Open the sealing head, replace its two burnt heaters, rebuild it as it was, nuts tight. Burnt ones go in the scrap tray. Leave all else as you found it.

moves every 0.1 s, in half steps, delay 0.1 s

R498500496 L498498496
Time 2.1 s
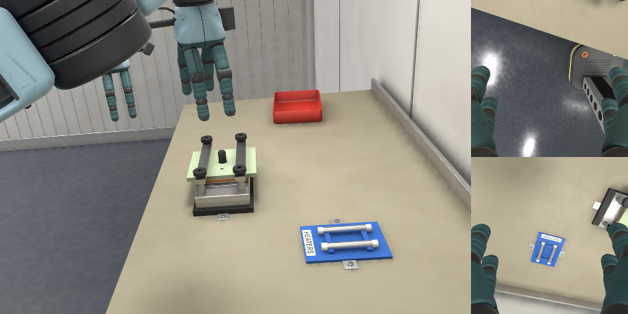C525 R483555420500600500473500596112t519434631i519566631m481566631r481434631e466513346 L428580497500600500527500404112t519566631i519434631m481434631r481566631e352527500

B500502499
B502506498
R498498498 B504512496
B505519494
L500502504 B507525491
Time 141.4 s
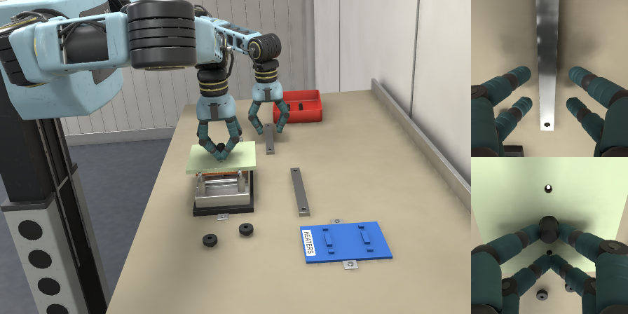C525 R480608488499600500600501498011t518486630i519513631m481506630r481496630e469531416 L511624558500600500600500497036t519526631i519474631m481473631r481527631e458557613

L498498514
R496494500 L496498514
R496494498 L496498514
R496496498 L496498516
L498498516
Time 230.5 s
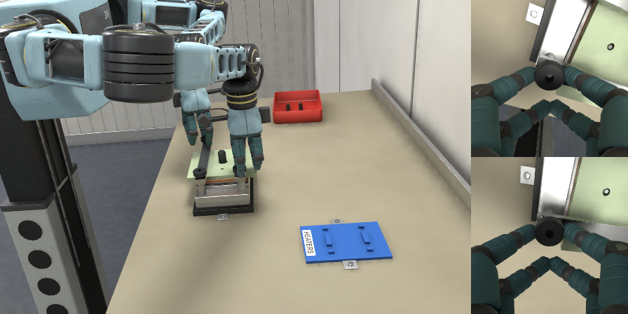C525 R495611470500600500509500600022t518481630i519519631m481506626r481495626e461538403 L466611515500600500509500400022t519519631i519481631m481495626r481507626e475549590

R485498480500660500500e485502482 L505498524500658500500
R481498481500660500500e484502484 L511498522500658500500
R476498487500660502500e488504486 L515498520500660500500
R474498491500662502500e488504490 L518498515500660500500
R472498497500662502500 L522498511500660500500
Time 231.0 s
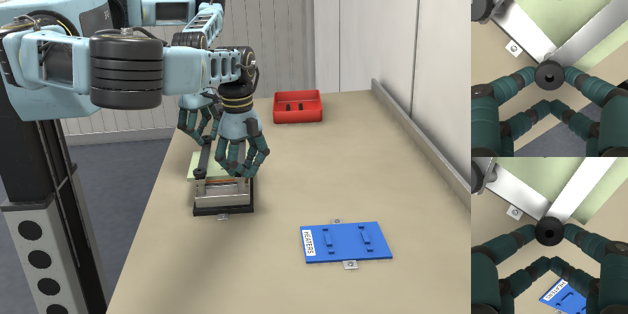C525 R492611466500600500593500537022t518481630i519519631m481506626r481495626e458538399 L468611519500600501415500447022t519519631i519481631m481495626r481507626e474545594

R472498503500662500500 L522498505500660500500
R474498507500660500500 L522498499500660500500
R476498513500660500500e502506502 L522498493498660500500
R479498517500660500500e506504506 L520498489498660500500
R483498522500660500500e510506510 L516498484498660500500
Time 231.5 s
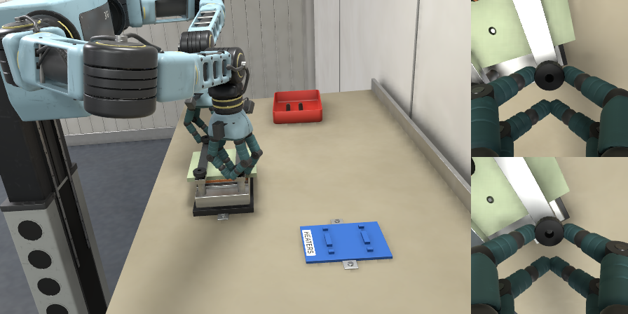C525 R487611467500600500574500433022t518481630i519519631m481506626r481495626e458540399 L473611519500600500415500552022t519519631i519481631m481495626r481507626e475541594

R487498524500654500500t500512496i500481493m500493497r500507497e512510512 L513498482500652500500t499488496i500520493m500507497r500493497
R491498518500612500500t500504499i500493498m500498499r500502499e510506510 L506498486500612498500t500496499i500507498m500502499r500497499
R496498510500564500500t500499500i500501500m500501500r500499500 Lt500501500i500499500m500499500r500501500
Rt500497500i500503500m500503500r500497500 Lt500503500i500497500m500497500r500503500
Rt500495500i500505500m500505500r500495500 L498498500500508500500t500505500i500495500m500495500r500505500
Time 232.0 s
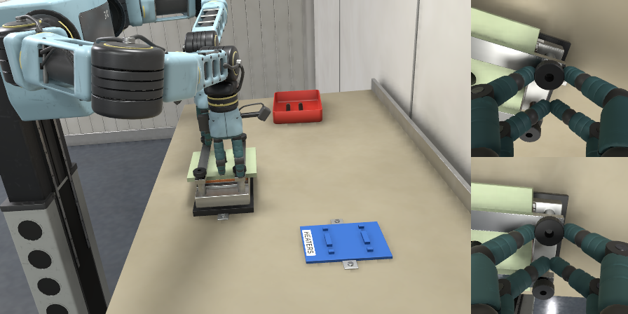C525 R485611470500600500503500400025t518479631i519521631m481507627r481493627e459541400 L475611516501600500478500598025t519520631i519479631m481494626r481508627e476540591

Rt500493500i500507500m500513503r500486503 L498500500t500508500i500493500m500486503r500513503
Ri500505500m500515504r500485504 Lt500505500m500484504r500514504
Rt500498501m500513504r500486504 Li500498500m500486504r500513504
Rm500509502r500491502 Lm500490502
Rt500501500 Lm500494501r500505501
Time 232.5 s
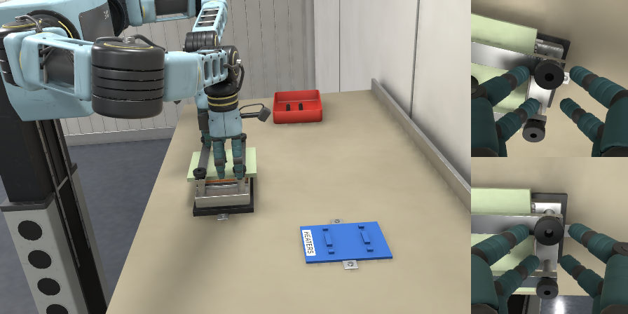C525 R485611470500600500501500400038t518473631i519527631m481522630r481478631e459541400 L475611516500600500480500598038t519527631i519473631m481478630r481522630e476540591

R498500500500492500500r500497500 L498498502500492500500t499500500
R498500494500452500500m500502500r500498500 L494498508500452500500m500498501r500502500
R502500486500404500500i500499500 L492498516500404500500
R507498480500366500500e492492492 L485500520500366500500
R511498480500348500500e490490490 L481500519500348500500e491510520
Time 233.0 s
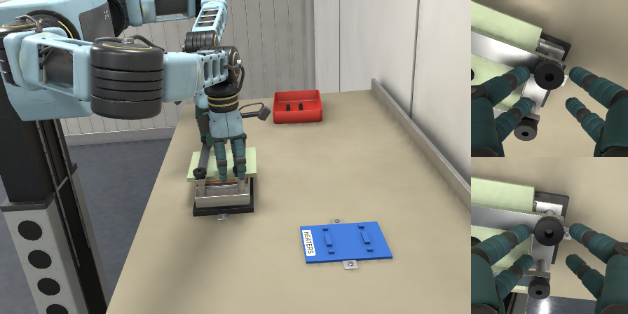C525 R486611469500600500531500405037t518473631i519527631m481526631r481474631e458541399 L474611517500600500452500588037t518527631i519473631m481473631r481526631e475541593

R515498482500342500500e494490494 L478500515500342500500e494506514
R516500486500340500500e500492496 L476500511500342500500e494512510
R520500491500340500500e502492502 L474500505500340500500e496518506
R524498497500340500500e506494506 L474498499500340500500e498522502
R524498503500340500500e512494510 L474498495500340500500e500522494
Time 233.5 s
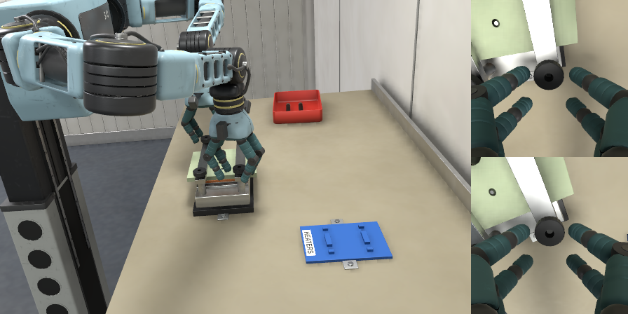C525 R489611466500600500596500472037t518473631i519526631m481526631r481474631e457539399 L471611520500600500400500510037t518527631i519473631m481473631r481526631e474543595

R524498507500340500500e514496514 L476498489500340500500e502522488
R520500513500338500500e516496516 L478500485500340500500e504520484
R516500516500338500500e515496518 L483500481500340500500
R511500520500338500500e517496521 L487500478500340500500
R507498524500340500500e517496521 L493500476500340500500
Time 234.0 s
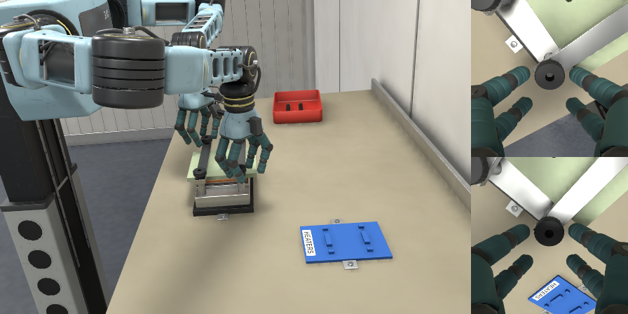C525 R494611468499600500559501581037t518473631i519526631m481526631r481474631e461538402 L466611517500600500457500410037t518527631i519473631m481473631r481526631e475548592

R503498526500340498500e515496518 L499498476500340500500
R497498526500340498500e515496520 L503500476500340500500
R491498526500340500500e512496514 L509498478500340500500
R485498524500340500500e510498512 L511500480500340500500
R481498519500340500500e508500510 L516500486500340500500
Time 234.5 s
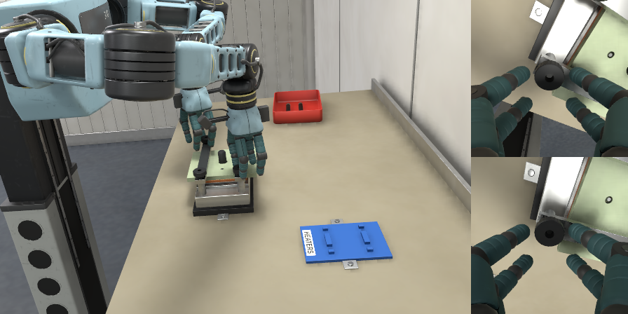C525 R494611473500600500454500589037t518473631i519526631m481526631r481474631e463537406 L467611512499600500561500421037t518527631i519473631m481473631r481526631e476553588

R478498515500340500500e504496506 L520500491500340500500
R476500511500340500500e502496504 L522500495500342500500
R474500507500338500500e500496500 L522500499500342500500
R474500501500338500500e496498496 L522500505500342500500
R474498495500340500500e492496490 L522498511500340500500
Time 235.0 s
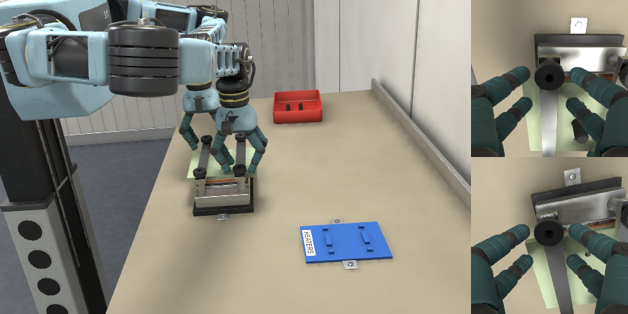C525 R490611475500600500400500498037t518473631i519526631m481526631r481474631e464536406 L471611511499600499598501519037t518527631i519473631m481473631r481526631e474557587

R474500489500340500500e488492484 L518500517500340500500
R478498485500348500500 L513498518500348500500
R484498488500388500500 L508500516502390500500
L504500508500436500500
R496500496500474500500
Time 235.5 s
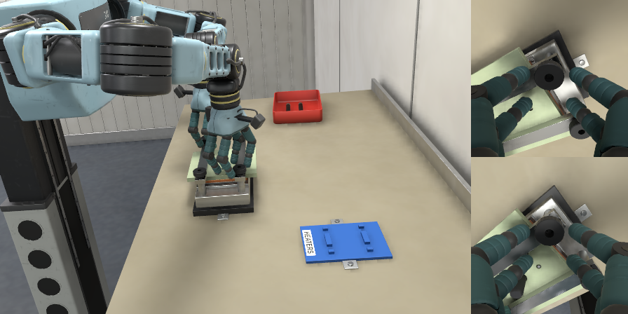C525 R486611473500600500446500416037t518473631i519526631m481526631r481474631e462535403 L475611513500600499539501592037t518527631i519473631m481473631r481526631e472561590

hold
R498500500
hold
hold
Rt500511500i500488500m500489500r500512500 Lt500489500i500512500m500512500r500489500
hold
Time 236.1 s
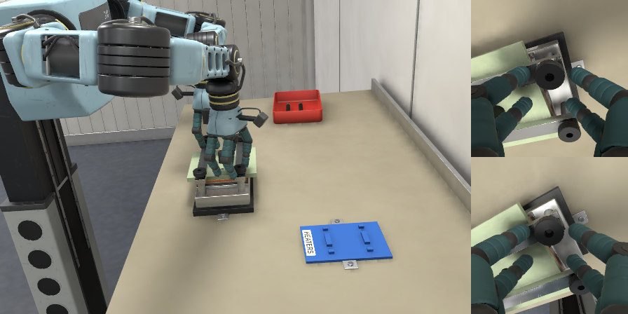C525 R486611473500600500452500412034t518475631i519525631m481525631r481475631e462535403 L475611514500600499533501594034t518525631i519475631m481475631r481525631e472561590

Rt500511500m500489500 Lt500489500i500511500m500511500r500489500
Rt500504498i500492497m500494498r500506497 Lt500496498i500509497m500508497r500492498
Rt500512494i500479490m500484492r500516492 Lt500487494i500522490m500517491r500483492
Rt500519490i500468482m500475485r500525485 L498500500t500480490i500533482m500526484r500474485
R500498504500526500500t501520491 L496498498502528498500
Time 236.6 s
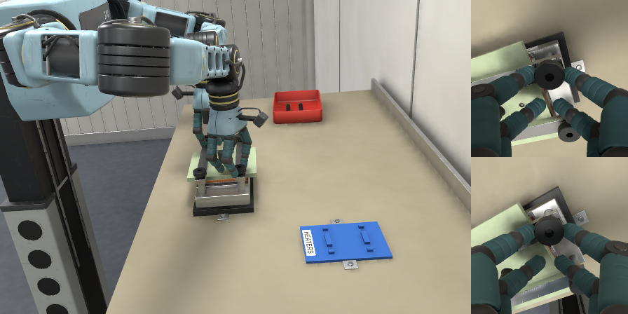C525 R486611473500600500452500412023t518480630i519519631m481509627r481491627e462535403 L475611514500600499533501594022t518519631i519481631m481492627r481508628e472561590

R506498510500574500500t501523491i500467483m500483491r500517491 L492498492500574498500t500477490i500534482m500518490r500482489
R512498514500618500500e512502514 L486498486500618500500
R518498515500646500500e513504518 L480498485500644500500
R522498511500656498500e512502516 L476498487500656500500
R524498505500660498500e510504514 L474498491500660500500
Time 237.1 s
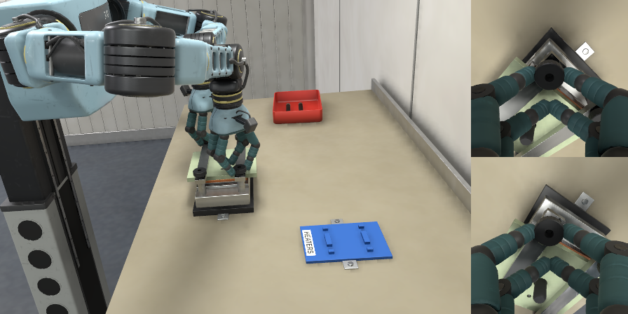C525 R488611475500600500410500456021t519481630i519519631m481506626r481495626e463536405 L473611511500600499582501558021t518519630i519481631m481495626r481506626e473559588

R524498499500660500500e506504508 L472498497500660500500
R522496495500662500500 L472498503500660500500
R520498489500662500500 L474498507500660500500
R516498484500662500500 L476496513500660500500
R513498480500660500500e494504492 L477496517500660498500
